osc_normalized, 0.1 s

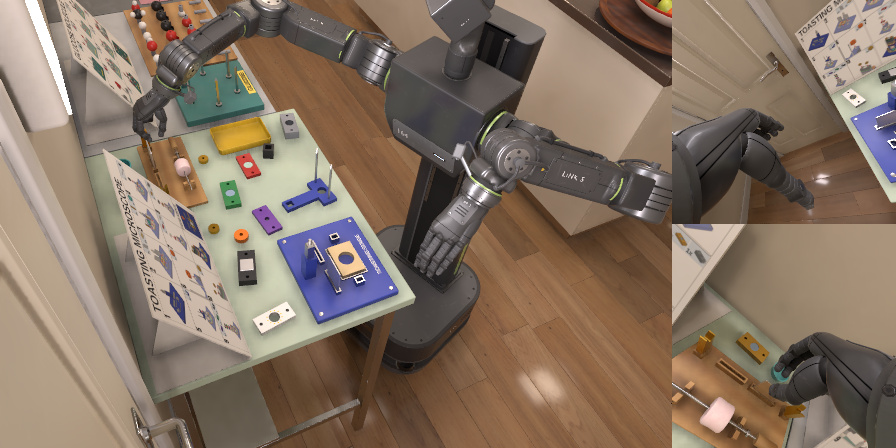R 587 -463 139, -1 0 -100, 94 -34 -1, 16, tips 12 25 105, 20 53 105, 6 54 106, -8 34 55, -18 33 50. L 470 279 297, 0 0 -100, -100 4 0, 81, tips 13 10 103, 18 -89 104, 3 -90 105, -11 -90 102, -24 -88 86. Base. Camera 1048 530 1046, -49 -42 -76, -70 71 6

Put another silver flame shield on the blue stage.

[0.003, -0.028, -0.071, 0.000, 0.000, 0.000, 0.59, 0.000, 0.000, 0.000, 0.000, 0.000, 0.000, 0.000, 0.000, 0.000, 0.000, 0.000, 0.000, 0.000, 0.000, 0.000, 0.000, 0.000, 0.000, 0.000, 0.000, 0.000, -1.00, 0.000, 0.000, 0.000, 0.000, 0.000, 0.000, 0.000, 0.000, 0.000, 0.000, 0.000, 0.000, 0.000, 0.000, 0.000, 0.000, 0.000, 0.000]
